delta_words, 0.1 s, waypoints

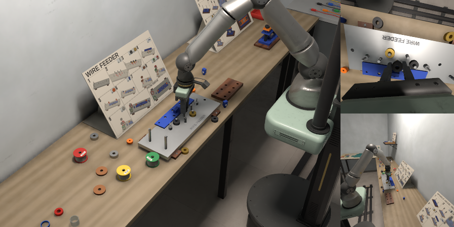R 57 1129 1430, 0 100 0, -34 0 -94, 28. Base. Camera 1201, 0 63 78, 100 0 0

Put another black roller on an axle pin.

R down 1 tipaway 0 close 28
